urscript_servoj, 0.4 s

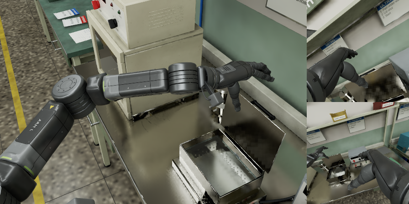R joints 129 42 -59 131 -93 100 -43, 318 -73 499, 42 64 -64, 87 -50 8, 96, tips 15 -12 123, 21 106 124, 4 106 125, -13 107 122, -28 104 102. L joints 102 43 -83 80 49 -45 54, 706 223 378, 58 -14 -80, -81 0 -59, 96, tips 15 12 123, 21 -106 124, 4 -106 125, -13 -107 122, -28 -104 102. Torso joints 314. Camera 205 -239 907, 31 69 -65, 90 -44 -5
servoj([2.2501, 0.7411, -1.0326, 2.2923, -1.6256, 1.7407, -0.7591]) # right
rq_move(0) # right
set_thumb([0.015, -0.012, 0.123]) # right
set_index([0.021, 0.106, 0.124]) # right
set_middle([0.004, 0.106, 0.125]) # right
set_ring([-0.013, 0.107, 0.122]) # right
set_little([-0.028, 0.104, 0.102]) # right
servoj([1.7812, 0.7423, -1.4553, 1.3951, 0.8540, -0.7786, 0.9358]) # left
rq_move(0) # left
set_thumb([0.015, 0.012, 0.123]) # left
set_index([0.021, -0.106, 0.124]) # left
set_middle([0.004, -0.106, 0.125]) # left
set_ring([-0.013, -0.107, 0.122]) # left
set_little([-0.028, -0.104, 0.102]) # left
set_torso([0.314])

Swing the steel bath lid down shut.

servoj([1.7455, 0.7353, -1.4553, 1.3832, 0.8185, -0.7524, 0.9546]) # left
rq_move(5) # left
set_thumb([0.015, 0.008, 0.124]) # left
set_index([0.021, -0.101, 0.125]) # left
set_middle([0.004, -0.101, 0.125]) # left
set_ring([-0.013, -0.102, 0.122]) # left
set_little([-0.028, -0.101, 0.104]) # left
